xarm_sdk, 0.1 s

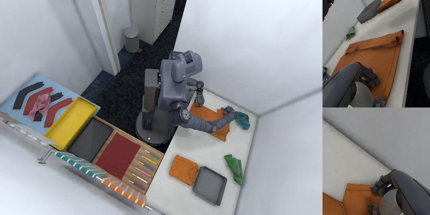R 657 -6 796, 1 2 -100, 50 86 3, 28, tips 14 24 124, 21 67 125, 4 67 125, -12 67 122, -28 73 110. L 364 70 796, 1 -2 -100, -30 95 -3, 31, tips 15 -21 124, 21 -67 126, 4 -67 126, -13 -65 122, -28 -69 109. Base. Camera -148 -509 2085, 11 37 -92, 99 -1 12
right.set_servo_cartesian([657.2, -6.1, 796.5, 178.5, 0.1, 149.8])
right.set_gripper_position(251)
right.move_thumb(14.4, 23.5, 124.4)
right.move_index(21.0, 66.6, 125.4)
right.move_middle(4.4, 67.1, 125.4)
right.move_ring(-12.4, 66.9, 121.6)
right.move_little(-27.8, 72.5, 109.6)
left.set_servo_cartesian([364.4, 69.9, 796.4, -178.5, 0.2, -162.7])
left.set_gripper_position(271)
left.move_thumb(14.8, -21.3, 124.4)
left.move_index(20.8, -67.1, 125.5)
left.move_middle(4.0, -66.9, 125.5)
left.move_ring(-12.6, -65.3, 122.0)
left.move_little(-27.5, -69.1, 109.1)
base.move(0.0, 0.0, 0.0)

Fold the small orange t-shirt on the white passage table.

right.set_servo_cartesian([656.1, -8.6, 793.3, 178.5, 0.0, 149.8])
right.set_gripper_position(174)
right.move_thumb(15.4, 28.5, 124.4)
right.move_index(21.0, 61.5, 125.4)
right.move_middle(4.4, 62.1, 125.4)
right.move_ring(-12.4, 61.9, 121.6)
right.move_little(-27.8, 67.5, 109.6)
left.set_servo_cartesian([365.8, 66.1, 793.3, -178.3, 0.1, -162.7])
left.set_gripper_position(183)
left.move_thumb(14.9, -25.9, 124.3)
left.move_index(20.7, -61.1, 125.5)
left.move_middle(4.0, -60.9, 125.5)
left.move_ring(-12.6, -59.3, 122.0)
left.move_little(-27.5, -64.1, 109.1)
